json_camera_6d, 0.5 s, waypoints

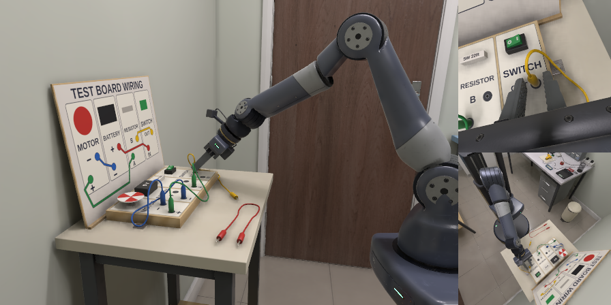R -94 38 1021, -68 66 32, 21 -24 95, 25. Base. Camera 349, 1 -97 -26
{"arm": {"position": [-0.094, 0.038, 1.021], "rotation": [-0.698, -0.716, -0.026, 0.213, -0.242, 0.946], "gripper": 0.025}, "base": [0.000, 0.000, 0.000]}

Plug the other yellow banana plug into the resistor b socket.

{"arm": {"position": [-0.034, -0.007, 0.974], "rotation": [-0.801, -0.410, 0.437, 0.458, 0.052, 0.887], "gripper": 0.025}, "base": [0.000, 0.000, 0.000]}
